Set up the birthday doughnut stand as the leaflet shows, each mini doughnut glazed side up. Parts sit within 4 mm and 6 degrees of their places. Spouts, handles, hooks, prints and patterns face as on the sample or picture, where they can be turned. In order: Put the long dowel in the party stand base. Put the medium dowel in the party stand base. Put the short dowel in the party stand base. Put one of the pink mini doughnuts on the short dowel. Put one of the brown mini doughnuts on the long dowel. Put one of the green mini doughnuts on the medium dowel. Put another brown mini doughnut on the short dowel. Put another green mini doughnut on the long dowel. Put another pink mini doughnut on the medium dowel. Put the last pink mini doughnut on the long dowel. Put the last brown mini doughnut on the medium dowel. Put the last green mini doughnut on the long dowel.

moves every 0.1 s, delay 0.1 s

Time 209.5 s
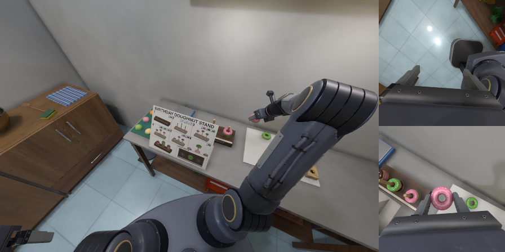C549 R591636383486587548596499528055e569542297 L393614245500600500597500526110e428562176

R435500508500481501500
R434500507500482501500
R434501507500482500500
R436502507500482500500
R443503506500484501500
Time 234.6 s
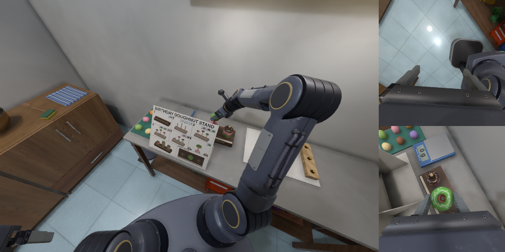C549 R540640388465587535571500571055e561543304 L393614245500600500597500526110e428562175

hold
hold
R500504499
R500509499
R500516500
R500522500
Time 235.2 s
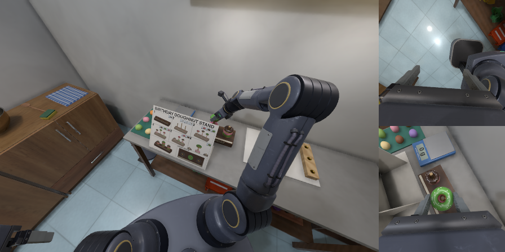C549 R540644389465587535571500571055e561544306 L393614245500600500597500526110e428562175

R501521499
R500516499
R501510499
R500507499500500500518
R500503499
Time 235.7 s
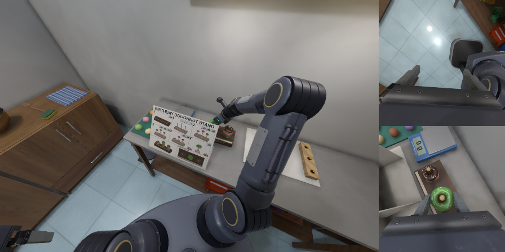C549 R540652388465587535571500571055e562547311 L393614245500600500597500526110e428562175

R500501499
hold
hold
hold
hold
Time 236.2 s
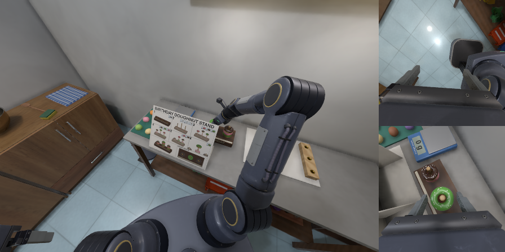C549 R540652388465587535571500571073e562548311 L393614245500600500597500526110e428562175

hold
R503494498
R505488495
R509479490
R514471485
R520467480
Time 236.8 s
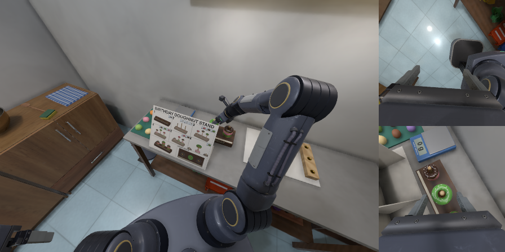C549 R544644384465587536571500571073e563543303 L393614245500600500597500526110e428562175

R524466476
R524470475
R522475478
R516483484
R510490490
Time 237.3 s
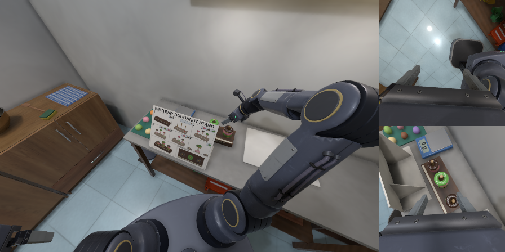C549 R556629373465586536571500571073e568538286 L393614245500600500597500526110e428562176

R505495495
hold
hold
hold
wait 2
R499500501
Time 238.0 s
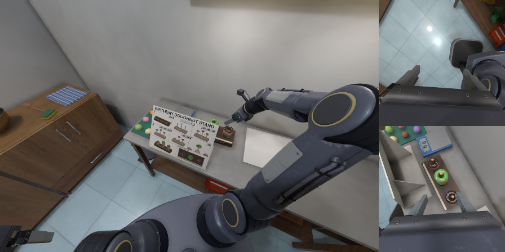C549 R557628372465587535571500571073e568537284 L393614245500600500597500526110e428562176

hold
hold
hold
hold
hold
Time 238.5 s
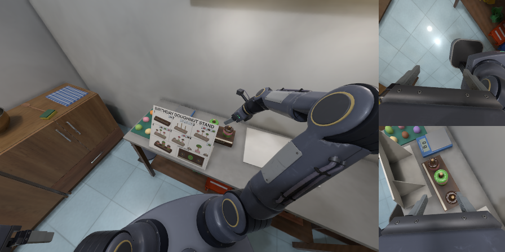C549 R557628372465587535571500571073e568537284 L393614245500600500597500526110e428562176

hold
hold
hold
hold
hold
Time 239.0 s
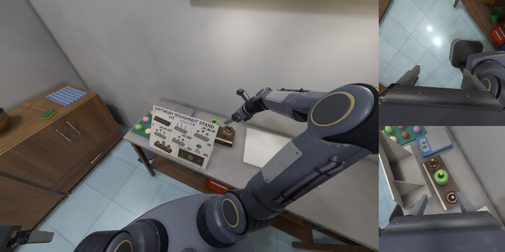C549 R557628372465587535571500571073e568537284 L393614245500600500597500526110e428562176

done
